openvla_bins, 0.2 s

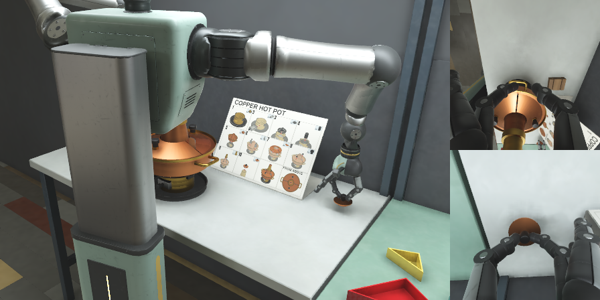R 397 150 1371, -1 91 41, -81 -25 54, 12, tips 0 -16 144, 23 86 142, 0 14 145, -23 85 142. L -368 -235 1576, 0 91 41, 62 -32 71, 21, tips 0 20 145, 23 -102 129, 0 -19 146, -23 -103 129. Base. Camera 748, 1 -92 -40

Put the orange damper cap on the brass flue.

120 97 122 128 123 126 0 128 128 128 128 128 128 128 128 128 128 128 128 128 128 128 128 128 128 44 128 128 128 128 128 128 128 128 128 128 128 128 128 128 128
